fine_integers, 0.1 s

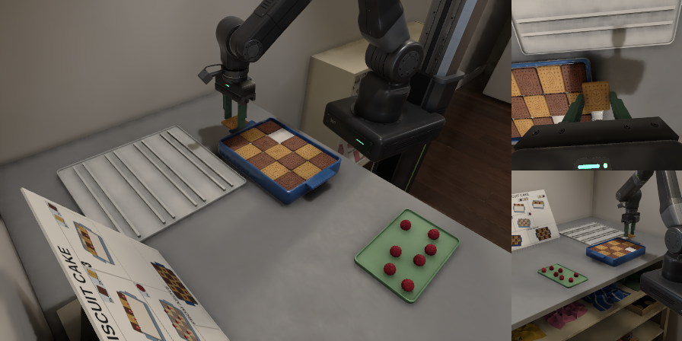R 523 -94 931, 1 0 -100, 23 -97 0, 47. Base. Camera 885 628 1419, -40 -66 -64, -87 49 4
52255,-9438,93082,31195,3565,79,4718,0,0,0

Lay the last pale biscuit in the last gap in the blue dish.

46999,-6084,92922,31273,3436,-35,4443,7,-4,0
